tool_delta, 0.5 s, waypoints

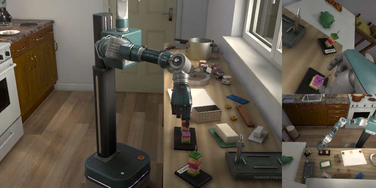R 181 534 1025, 10 99 -1, -10 0 -99, 26, tips 15 19 125, 15 75 125, 6 44 74, -10 40 66, -22 39 59. Base. Camera 1500, 0 38 92, 100 -1 0

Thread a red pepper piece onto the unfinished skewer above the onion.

R499400450502500483504t500497500i500503500m500500500r500500500l500500500 B500500500
